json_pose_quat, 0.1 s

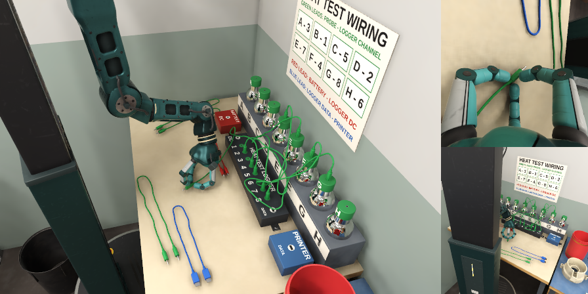R 231 -78 7, -56 -12 -82, -58 76 29, 18, tips 0 -17 136, 15 9 136, -15 9 136. Base. Camera -55 -745 797, 39 65 -65, 86 -51 1
{"arm": {"position": [0.231, -0.078, 0.007], "rotation": [0.295, 0.343, -0.891, -0.048], "gripper": 0.018, "thumb": [0.000, -0.017, 0.136], "index": [0.015, 0.009, 0.136], "middle": [-0.015, 0.009, 0.136]}, "base": [0.000, 0.000, 0.000]}

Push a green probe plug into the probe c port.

{"arm": {"position": [0.230, -0.079, 0.005], "rotation": [0.298, 0.340, -0.891, -0.047], "gripper": 0.011, "thumb": [0.000, -0.014, 0.137], "index": [0.012, 0.007, 0.136], "middle": [-0.011, 0.007, 0.136]}}
